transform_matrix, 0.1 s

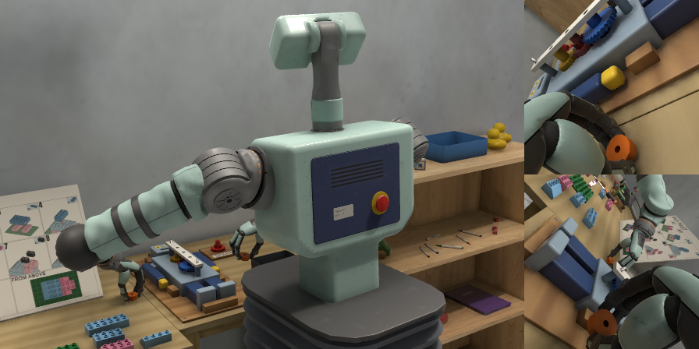R 356 -8 89, 20 14 -97, 29 94 20, 20, tips 13 24 104, 20 57 105, 4 56 104. L 462 268 14, 0 0 -100, -37 93 0, 19, tips 13 -24 104, 19 -56 105, 5 -55 104. Base. Camera -1023 862 754, 80 -54 -27, -56 -83 -2
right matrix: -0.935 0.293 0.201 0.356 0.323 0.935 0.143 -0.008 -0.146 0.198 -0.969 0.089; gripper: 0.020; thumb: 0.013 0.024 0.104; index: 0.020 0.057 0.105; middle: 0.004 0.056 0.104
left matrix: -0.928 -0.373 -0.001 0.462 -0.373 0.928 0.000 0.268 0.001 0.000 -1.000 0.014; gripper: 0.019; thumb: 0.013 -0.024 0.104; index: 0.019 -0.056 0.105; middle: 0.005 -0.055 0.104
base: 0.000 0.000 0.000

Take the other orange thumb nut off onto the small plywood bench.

right matrix: -0.885 0.438 0.156 0.353 0.456 0.884 0.106 -0.020 -0.091 0.165 -0.982 0.078; gripper: 0.005; thumb: 0.015 0.037 0.100; index: 0.019 0.049 0.103; middle: 0.004 0.051 0.103
left matrix: -0.928 -0.373 0.001 0.462 -0.373 0.928 0.000 0.268 -0.001 0.000 -1.000 0.014; gripper: 0.004; thumb: 0.014 -0.042 0.098; index: 0.018 -0.046 0.102; middle: 0.004 -0.048 0.102
